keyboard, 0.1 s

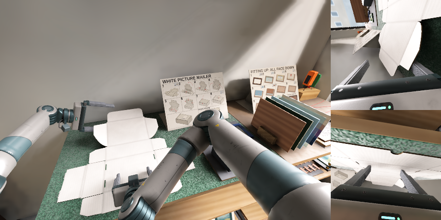R -129 555 386, -23 54 81, -96 0 -28, 110. L -301 462 658, 79 38 47, -33 92 -19, 128. Base. Camera 574, 0 53 85, 100 0 0

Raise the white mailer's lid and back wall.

L> d3 r18 s9 e2 x1
